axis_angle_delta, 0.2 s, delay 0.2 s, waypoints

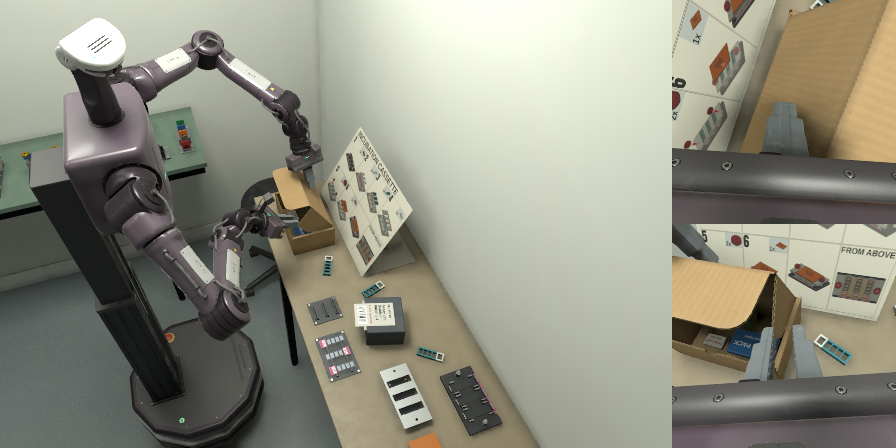R 454 -50 1054, 79 27 -55, 32 -95 0, 16. L 564 99 1035, 10 -37 -92, -97 -26 0, 0. Base. Camera 227 -1103 2236, 22 63 -75, 94 -34 0

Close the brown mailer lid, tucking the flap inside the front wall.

right position: 0.4 4.1 5.0; rotation: -0.10 0.35 0.93 7.0; gripper: 0.0
left position: -0.1 -0.1 0.0; rotation: -0.99 -0.14 0.05 0.1
base: 0.0 0.0 0.0
